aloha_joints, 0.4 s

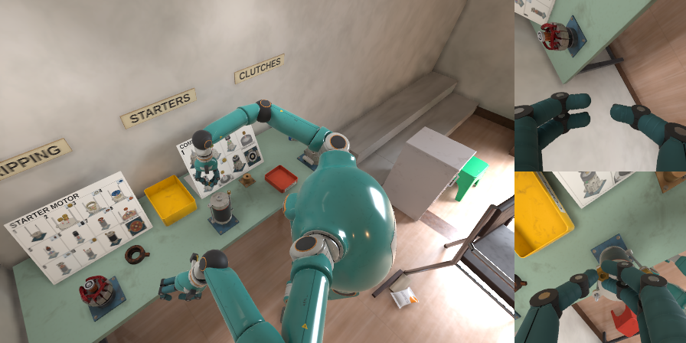R joints 118 39 -79 80 -77 90 35, 526 -18 236, 3 1 -100, -86 -51 -3, 3, tips 0 -11 145, 12 9 147, -12 9 147. L joints 77 120 -57 138 -109 66 -106, 425 432 242, 54 27 -79, -76 -25 -60, 20, tips 0 19 130, 12 -18 131, -12 -18 131. Torso joints 441. Base. Camera 100 606 1087, 22 -65 -73, -95 -32 0
[1.340, 2.089, -0.996, 2.406, -1.905, 1.143, -1.858, 0.16, 0.000, 0.019, 0.130, 0.012, -0.018, 0.131, -0.012, -0.018, 0.131, 2.063, 0.689, -1.384, 1.394, -1.336, 1.573, 0.610, 0.02, 0.000, -0.011, 0.145, 0.012, 0.009, 0.147, -0.012, 0.009, 0.147, 0.441, 0.000, 0.000, 0.000]

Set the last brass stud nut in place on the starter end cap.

[1.341, 2.090, -0.995, 2.406, -1.904, 1.143, -1.858, 0.16, 0.000, 0.019, 0.130, 0.012, -0.019, 0.131, -0.012, -0.018, 0.131, 2.086, 0.530, -1.367, 1.311, -1.335, 1.595, 0.435, 0.00, 0.000, -0.003, 0.142, 0.012, 0.003, 0.145, -0.012, 0.004, 0.145, 0.441, 0.000, 0.000, 0.000]
